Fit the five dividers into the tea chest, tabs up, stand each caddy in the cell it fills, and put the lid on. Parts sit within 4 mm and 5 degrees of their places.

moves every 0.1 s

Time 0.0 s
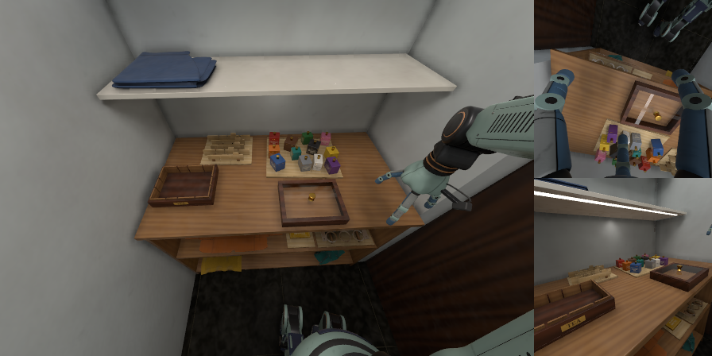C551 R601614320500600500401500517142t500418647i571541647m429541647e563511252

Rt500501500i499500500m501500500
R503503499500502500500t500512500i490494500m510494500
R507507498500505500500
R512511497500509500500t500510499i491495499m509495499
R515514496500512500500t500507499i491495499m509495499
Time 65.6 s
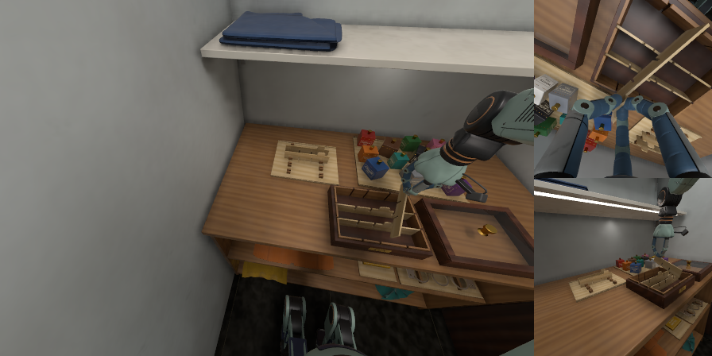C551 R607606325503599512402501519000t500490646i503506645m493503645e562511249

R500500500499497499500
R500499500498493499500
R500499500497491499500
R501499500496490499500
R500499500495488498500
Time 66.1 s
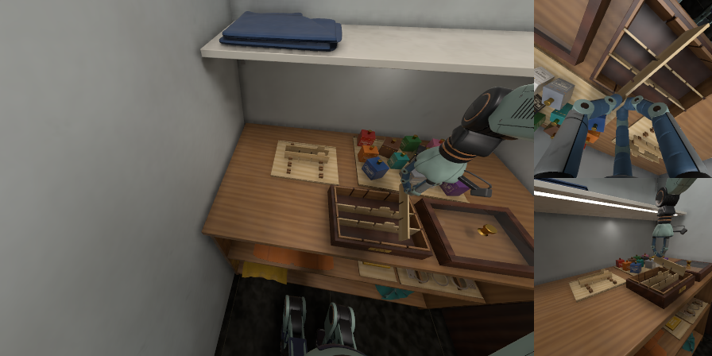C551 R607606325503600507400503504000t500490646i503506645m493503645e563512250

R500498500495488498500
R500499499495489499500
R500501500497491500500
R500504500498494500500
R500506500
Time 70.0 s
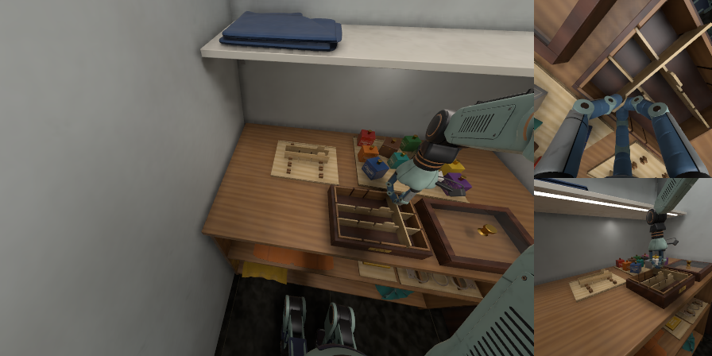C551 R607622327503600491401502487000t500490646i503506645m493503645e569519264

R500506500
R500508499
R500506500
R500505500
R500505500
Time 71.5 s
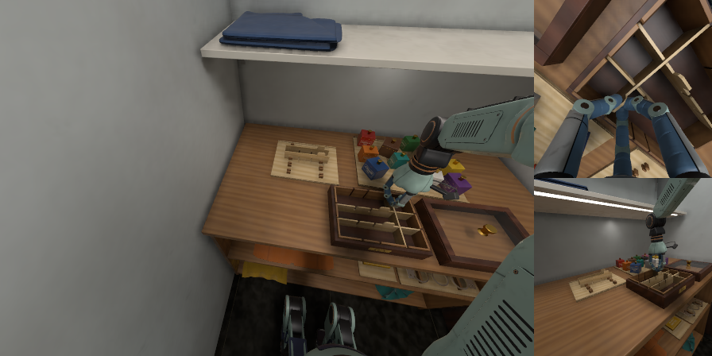C551 R607626327503599490401502487000t500490646i503506645m493503645e570520266

R500501500t500499500i501500500m499500500
Rt500497500i503501500m497501500
Rt500496500i505502500m495502500
Rt500491499i512504500m492505500
Rt500491500i514504501m493505501
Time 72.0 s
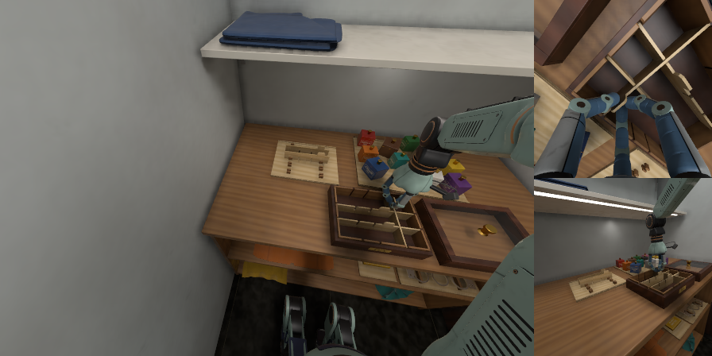C551 R607627327503599490401501487011t500484646i508509645m488505645e570520266

Rt500496500i514503501m495505501
R500499500i507501501m497503501
R500491500i500500501m499502501
R499482502500501500500
R493482507500506500500i498499500
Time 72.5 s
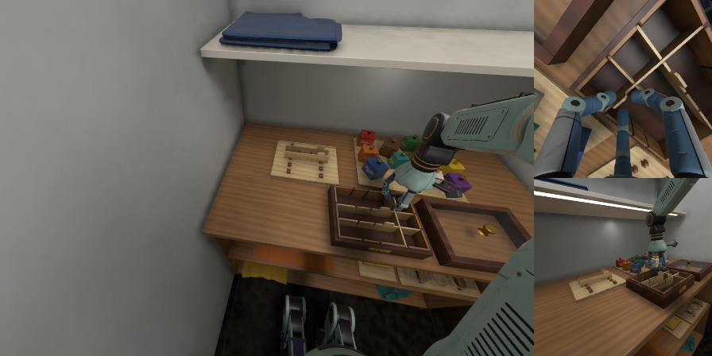C551 R607623327503599490401501488025t500480646i518511647m483510647e569519265

R486488513501511499500i499499500
R482495517501515499500
R480498519501517499500
R479500520501518499500
R478500521502519499500
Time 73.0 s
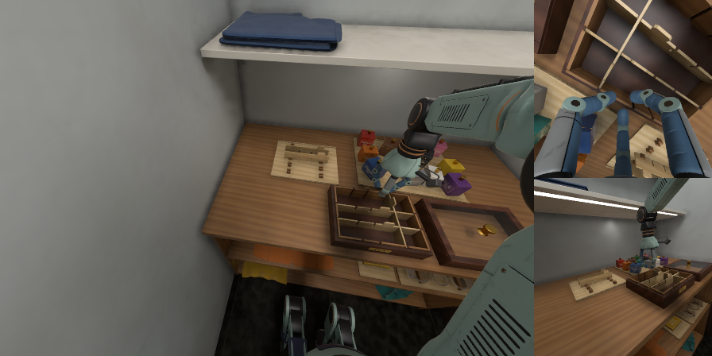C551 R597620336502600491401504516024t500480646i518510647m483510647e567521268

R478500521502519499500
R478500521502519499500
R478500521502519499500
R479500520501519499500
R479500520501518500500
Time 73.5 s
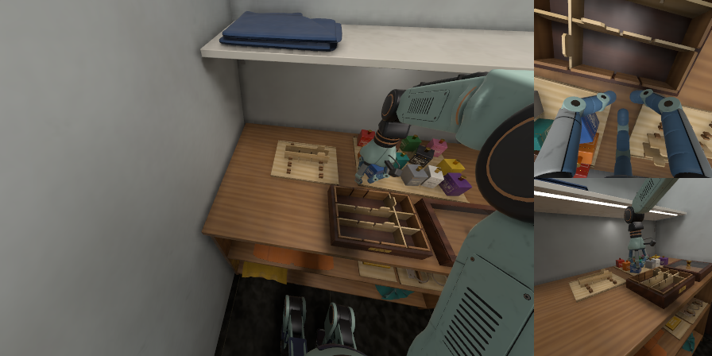C551 R586619347502600493413505549024t500480646i518510647m483510647e564524273

R478501521502518500500
R478500521502519499500
R478500521502519499500
R479500521502518500500
R479500520501518500500
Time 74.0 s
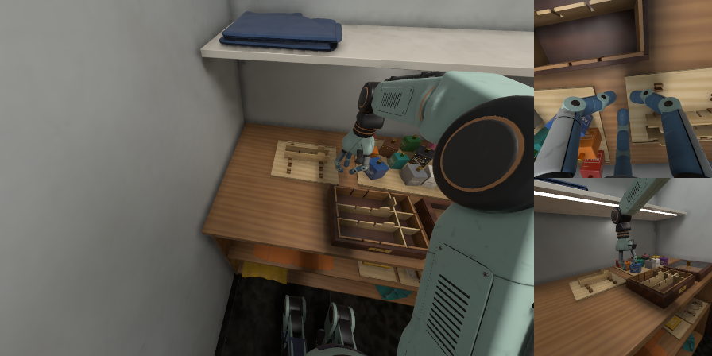C551 R574620359502600495435505576024t500480646i518510647m483510647e561529280

R478500521501519500500
R478500521502519500500
R478500520502519500500
R478500521502519500500
R479500521501519500500
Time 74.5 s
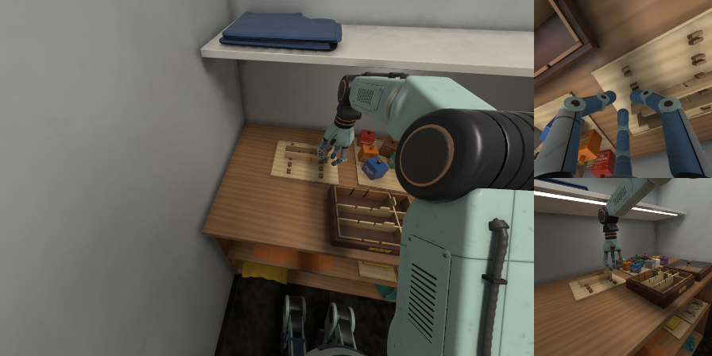C551 R562620371501600497466503594024t500480646i518510647m483510647e557536288

R479500521501518500500
R479500521501518500500
R478500521502519500500
R479501519502518500500
R480501518501517501500
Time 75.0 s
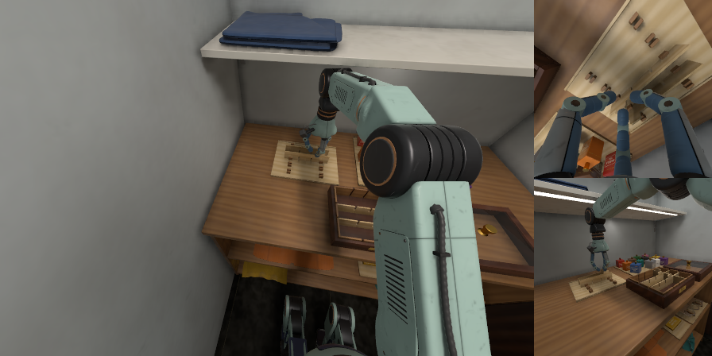C551 R552620381501600499497501600024t500480646i518510647m483510647e552547296

R484502516501514501500
R487504513501511500500
R491508508501507500500
R496511504501504500500
R499508502
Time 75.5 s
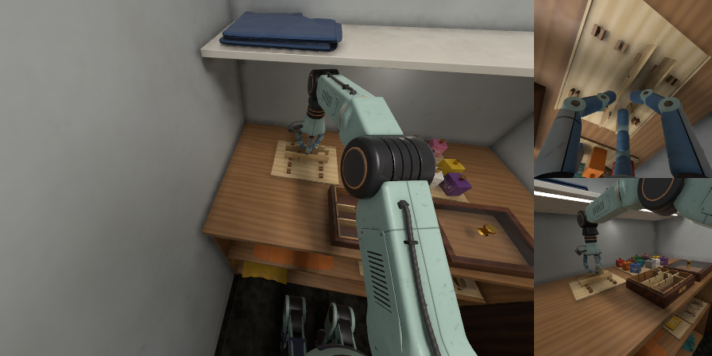C551 R545623388500600500518500598024t500480646i518510647m483510647e549555301

hold
hold
hold
hold
R501503500t500505500i496498500m505497500
R501507501
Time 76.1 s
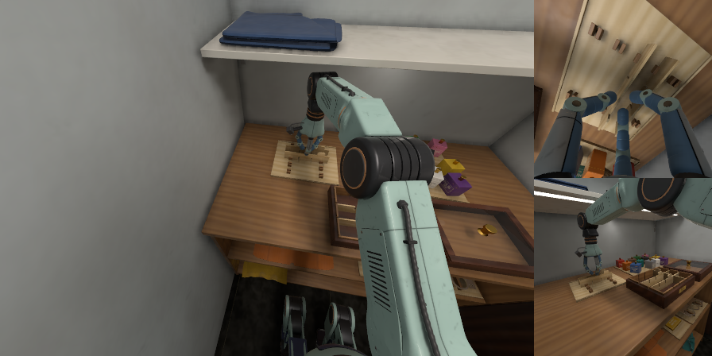C551 R545625388500600500518500598020t500482646i516509647m485509647e549555301

R500511501t500505500i496498500m505497500
R500512501t500505500i496497500m505497499
R500510500t500505500i496497500m505497499
R500507500t500505500i496497500m505497500
Rt500499500i495497500m500499500
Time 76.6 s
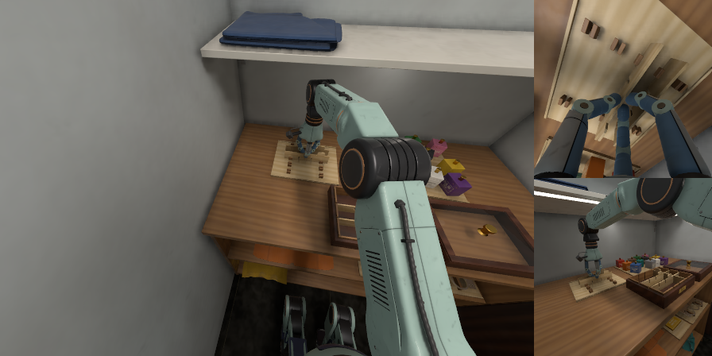C551 R545630388500600500518500598007t500488647i511506647m491506647e549556302

Rt500499500i495497500m499500500
Ri495497499
R500499500t500502499i498499499m501499499
R500491500t500510495i489493492m512493493
R500482500502500500500t500519490i479487484m522487485
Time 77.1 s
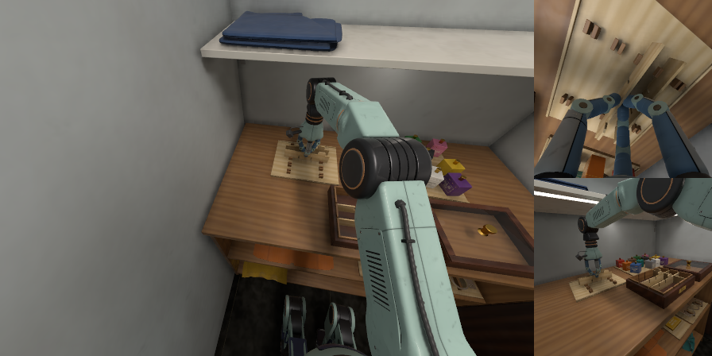C551 R545627388500600500518500598002t500488646i505504646m493504645e549556301

R500479499507500499500t500524485i474484477m526484478
R500480498511500498500t500522486m525485479
R500479498515500497500
R501478497516500497500
R505478487513498498500
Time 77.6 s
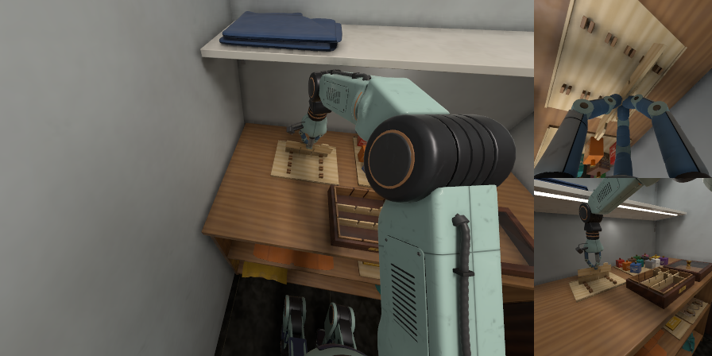C551 R545616387504597524517476595000t500490646i505504645m494504645e550538289

R512482477507497498500
R521490465497496499500
R526497458490494500500
R528500455487491500500
R527500456487488500500
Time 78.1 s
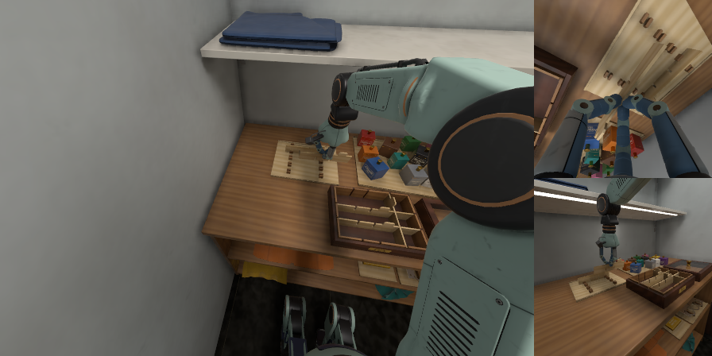C551 R557612367503599515505485599000t500490646i505504645m494504645e554524275

R523500461490484500500
R519500468492482499500
R516500474494482499500
R513500478496481499500
R513500479497481499500
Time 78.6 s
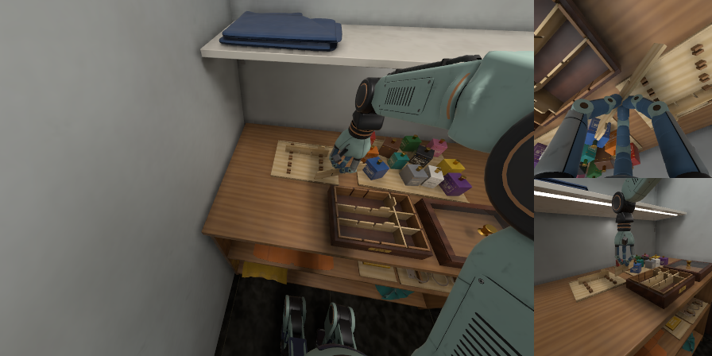C551 R565612352501600506475495597000t500490646i505504645m494504645e558519267

R512500479498481499500
R513500479499481499500
R513500479500481499500
R512500478500481498500
R512500478501481498500
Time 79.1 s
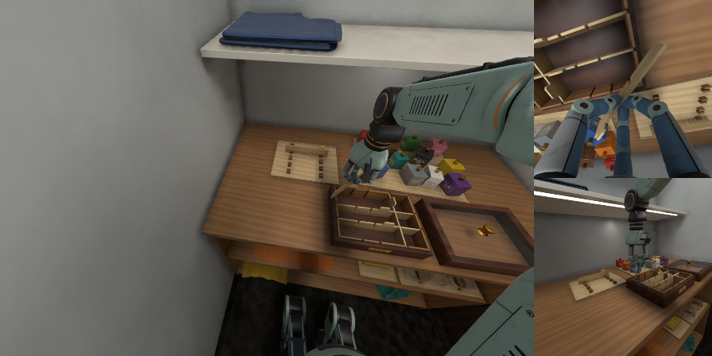C551 R573612339501600505440497580000t500490646i505504645m494504645e559514258

R512500479501481498500
R513500479500481498500
R512500479500481499500
R512500479501482499500
R513500478501482498500
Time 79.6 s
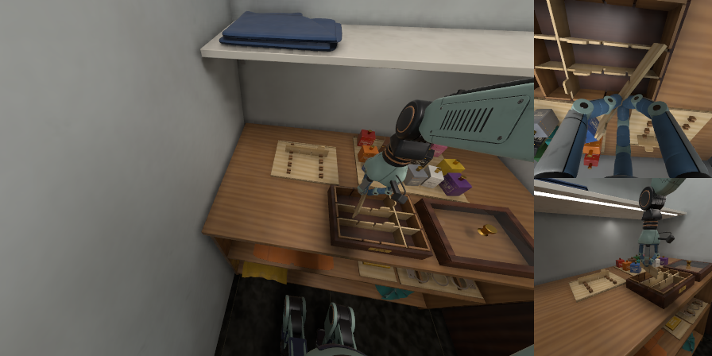C551 R579612327502600508416497554000t500490646i505504645m494504645e558510248

R513500479501481497500
R512500480500482498500
R510500481500483498500
R509500483501485498500
R508500486500488498500
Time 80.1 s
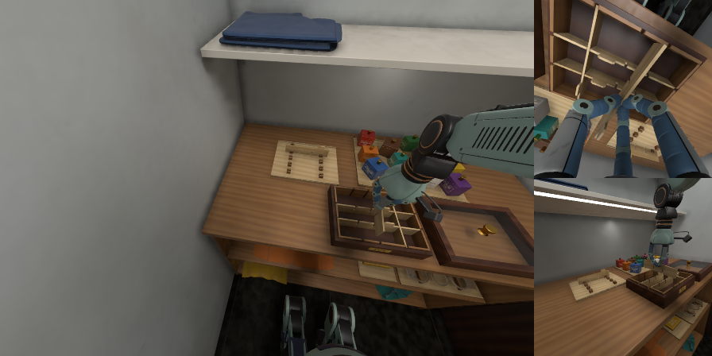C551 R585612317503599510403500525000t500490646i505504645m494504645e556508240

R505501491500492499500
R503502495500496499500
R502502498500498499500
R501501499
hold
hold
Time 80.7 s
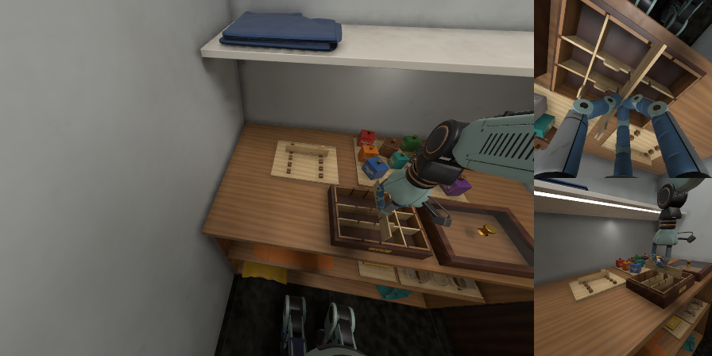C551 R587613315503599510402501519000t500490646i505504645m494504645e556508238

R500500500500499500500
hold
hold
hold
R500500500502498499500
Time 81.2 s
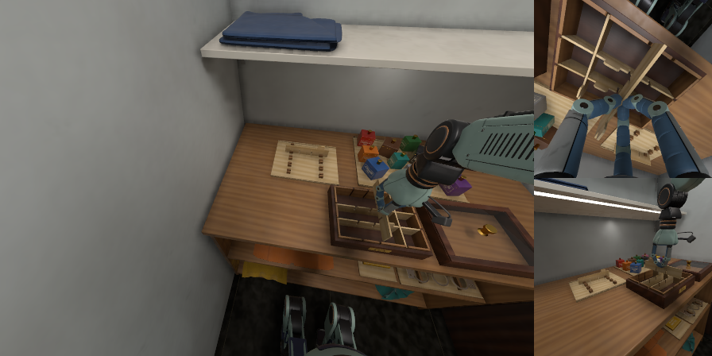C551 R587613315503599510402501518000t500490646i505504645m494504645e556508238

R499500500504496499500
R499502500504496499500
R500504500
R500506500
R500506500
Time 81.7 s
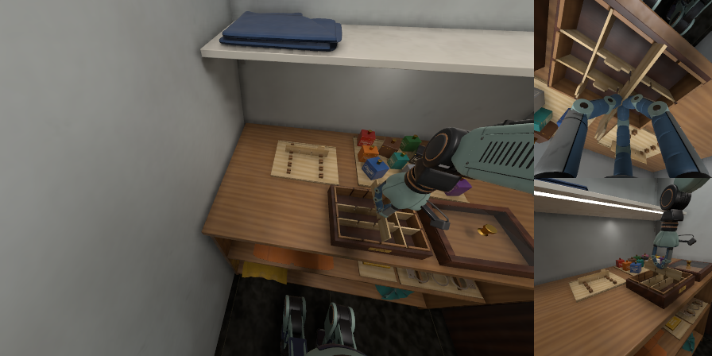C551 R586615315504599515401502514000t500490646i505504645m494504645e555507236

R500505501
R500505501
R500505500
R500505499
R500505500
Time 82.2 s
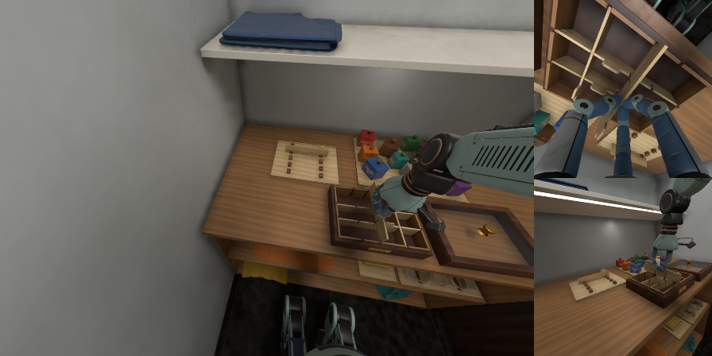C551 R586617315504599515401502514000t500490646i505504645m494504645e556508238

R500506500
R500506500
R500505500
R500505499
R500505498
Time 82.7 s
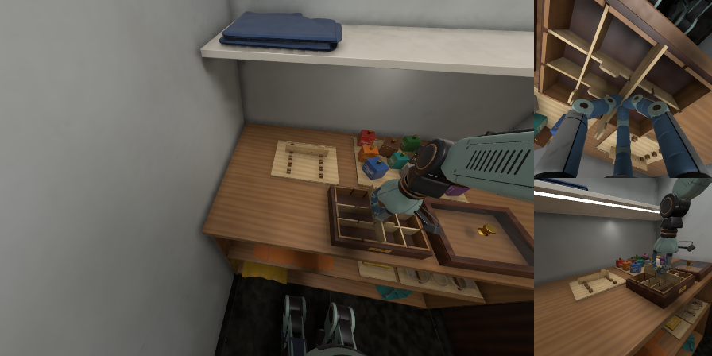C551 R586620315504599515401502514000t500490646i505504645m494504645e556508240

R500505499
R500505500
R500506500
R500505500
R500505501497500500500
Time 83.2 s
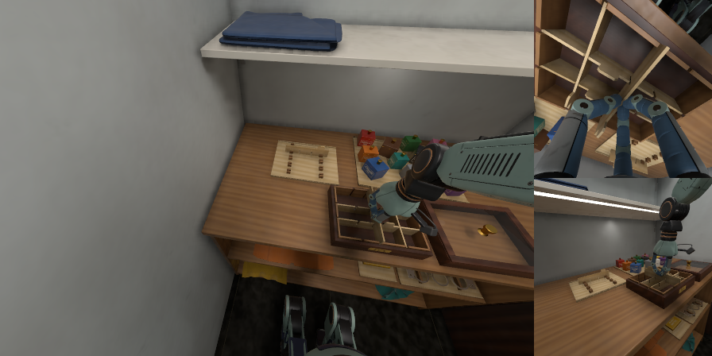C551 R586623315504599514401502514000t500490646i504504645m494504645e557508241

R500505502494500501500
R501506502493500501500
R501505503494500501500
R500505502496500501500
R500505501
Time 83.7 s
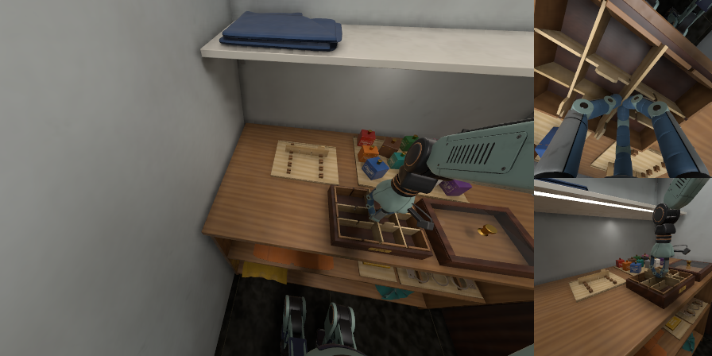C551 R586626316502600504401501513000t500490646i504504645m494504645e559510248

R500505500
R500505500
R500505500
R500505500
R500505500
